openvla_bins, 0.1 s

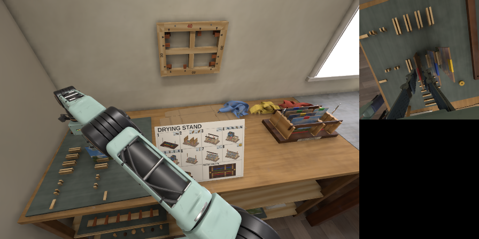R -417 125 761, 0 75 66, -16 -65 74, 18. Base. Camera 746, 0 -75 -67

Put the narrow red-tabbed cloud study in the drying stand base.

128 128 128 128 128 128 2 128 128 128
